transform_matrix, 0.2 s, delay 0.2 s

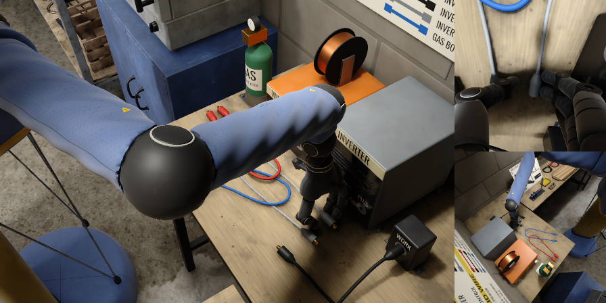R 411 -875 25, 0 -15 -99, 95 -30 5, 36, tips 0 -30 176, 15 28 178, -15 29 178. Base. Camera -212 -1103 1011, 51 42 -75, 59 -80 -6
matrix: 0.299 0.954 0.001 0.411 0.943 -0.295 -0.155 -0.875 -0.147 0.047 -0.988 0.025; gripper: 0.036; thumb: 0.000 -0.030 0.176; index: 0.015 0.028 0.178; middle: -0.015 0.029 0.178
base: 0.000 0.000 0.000

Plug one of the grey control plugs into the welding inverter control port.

matrix: 0.340 0.940 -0.013 0.414 0.928 -0.338 -0.153 -0.877 -0.149 0.040 -0.988 0.025
